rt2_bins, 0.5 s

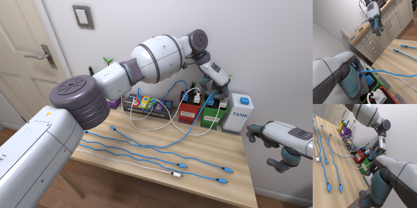R 671 -294 170, 24 0 -97, 78 59 20, 35, tips 23 20 140, 23 96 141, 9 54 93. L 912 -147 180, 14 -8 -99, 26 97 -5, 0, tips 23 -46 132, 27 -74 135, 9 -56 79. Base. Camera 334 -27 578, 74 18 -65, 25 -97 2

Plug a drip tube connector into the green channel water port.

0 128 128 128 128 128 128 179 128 128 128 128 128 128 128 128 128 128 127 121 128 128 128 255 129 123 125 129 132 125 128 128 128 128 128 128
